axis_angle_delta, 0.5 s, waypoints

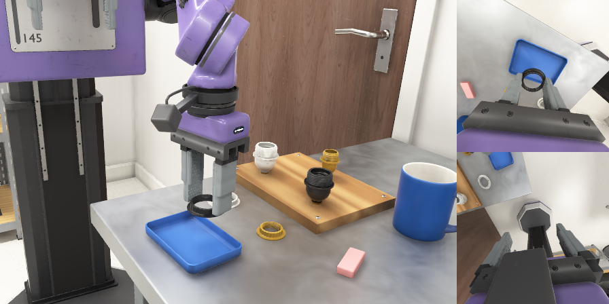R 358 -23 277, 0 0 -100, 0 -100 0, 94. L 591 87 69, -1 0 -100, -94 -33 0, 44. Camera 1071 -159 338, -81 47 -35, 48 87 4

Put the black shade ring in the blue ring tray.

right position: 0.0 0.0 0.0
left position: 0.0 -1.3 -1.2; rotation: -0.26 -0.39 -0.88 1.2; gripper: 3.0
